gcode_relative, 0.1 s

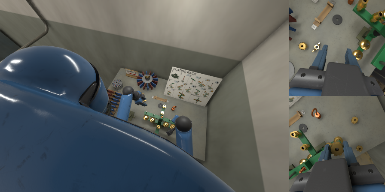R 355 -69 1059, 34 -5 -94, -14 -99 1, 36. L 374 231 1005, 33 -37 -87, -74 -67 0, 50. Base. Camera 84 37 1752, 39 27 -88, 56 -83 0

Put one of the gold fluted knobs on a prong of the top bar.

T1 G91 G1 X0.1 Y-0.1 Z-4.2 A0.0 B0.0 C0.0 S24.5
